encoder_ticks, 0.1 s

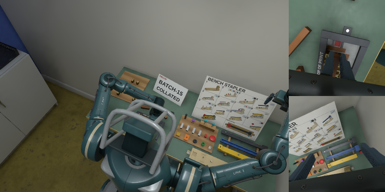R joints 125 55 -97 53 -90 102 -172, 531 -517 384, 29 -5 -96, -20 -98 -1, 110. L joints 100 22 -111 109 94 -71 -7, 386 44 67, 0 0 -100, -100 5 0, 15. Torso joints 353. Base. Camera -215 -130 1203, 54 23 -81, 40 -91 1
3469,2674,940,2646,1030,3211,87,110,3188,2294,785,3290,3113,1244,1963,15,353,0,0,2048

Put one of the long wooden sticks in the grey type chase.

3469,2674,940,2646,1030,3211,87,110,3185,2298,782,3290,3109,1247,1960,0,353,0,0,2048
